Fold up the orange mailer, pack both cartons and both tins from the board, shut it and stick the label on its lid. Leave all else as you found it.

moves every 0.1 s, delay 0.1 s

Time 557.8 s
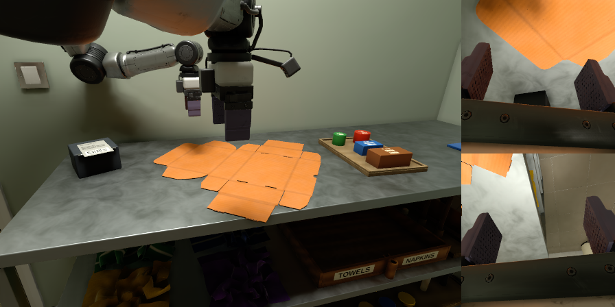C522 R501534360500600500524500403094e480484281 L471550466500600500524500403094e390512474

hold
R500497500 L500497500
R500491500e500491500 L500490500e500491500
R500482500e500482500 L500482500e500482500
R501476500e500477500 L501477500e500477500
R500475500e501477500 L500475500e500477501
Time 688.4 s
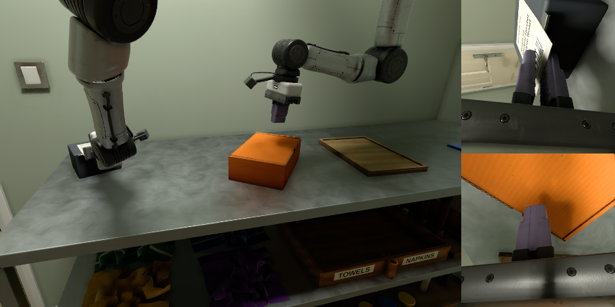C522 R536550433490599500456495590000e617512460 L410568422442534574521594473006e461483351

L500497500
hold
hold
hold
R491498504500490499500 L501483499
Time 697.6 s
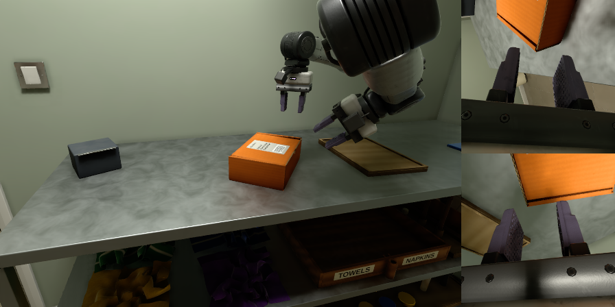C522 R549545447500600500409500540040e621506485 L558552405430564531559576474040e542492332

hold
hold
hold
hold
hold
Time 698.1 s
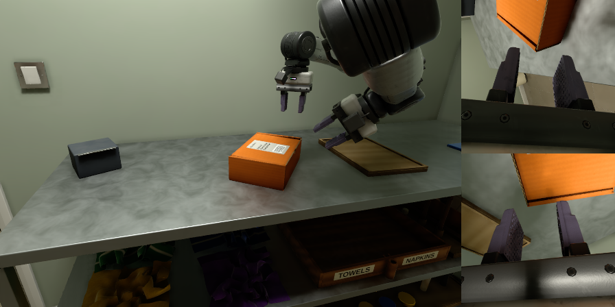C522 R549545447500600500409500540040e621506485 L558552405430564531559576474040e542492332

hold
hold
hold
hold
hold
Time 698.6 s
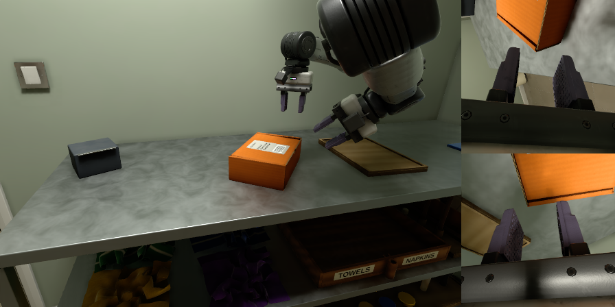C522 R549545447500600500409500540040e621506485 L558552405430564531559576474040e542492332

done
